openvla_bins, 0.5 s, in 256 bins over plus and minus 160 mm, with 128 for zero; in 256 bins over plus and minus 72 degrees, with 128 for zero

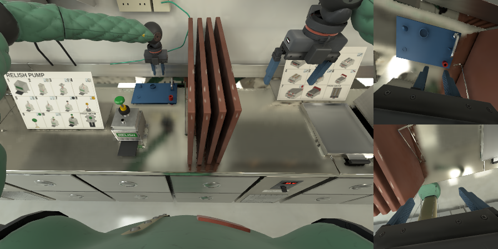R 280 -122 456, 0 58 82, 100 2 -1, 110. L -151 -283 911, 0 58 81, 100 -1 0, 35. Base. Camera 1647, 0 -58 -82

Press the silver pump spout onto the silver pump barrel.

128 128 128 128 128 128 255 166 98 194 128 127 127 81 128 128 128
